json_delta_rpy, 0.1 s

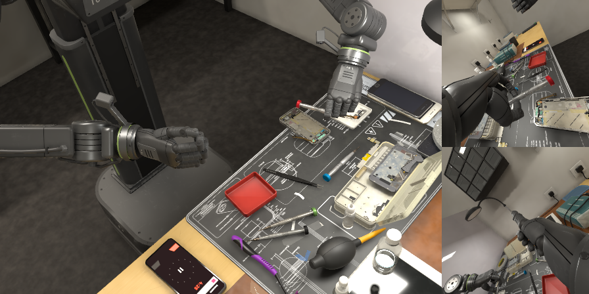R 506 -122 230, 25 97 0, 97 -25 0, 0, tips 54 81 67, 19 49 74, 4 50 78, -10 47 74, -25 43 64. L 565 155 75, -3 -22 -97, -46 87 -18, 1, tips 14 -28 90, 17 -45 92, 6 -38 53, -9 -36 47, -18 -35 42. Base. Camera 937 -415 763, -53 39 -75, 69 72 -11

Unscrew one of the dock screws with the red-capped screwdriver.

{"left": {"position": {"x": -0.4, "y": -1.7, "z": 1.7}, "rotation": {"roll": -2.3, "pitch": 0.9, "yaw": 3.2}, "grip": 0.00}}
